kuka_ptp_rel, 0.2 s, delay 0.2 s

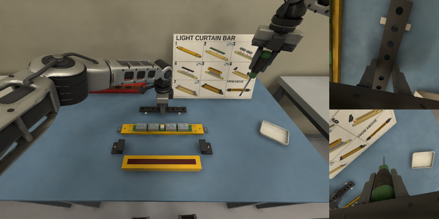R joints 104 50 -98 70 -82 96 -132, 526 -361 227, 0 0 -100, -48 -88 0, 29. L joints 84 -1 -109 52 96 -71 -39, 523 -11 16, 0 0 -100, 100 -4 0, 31. Torso joints 460. Base. Head -2 49. Camera 118 -3 471, 66 -3 -75, -4 -100 0

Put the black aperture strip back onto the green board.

R: PTP_REL {A1 0.01, A2 0.03, A3 0.00, A4 0.05, A5 0.00, A6 0.00, A7 0.02}
R: GRIP(19.2)
L: PTP_REL {A1 0.53, A2 0.29, A3 0.30, A4 0.63, A5 0.07, A6 -0.45, A7 0.25}
L: GRIP(0.0)
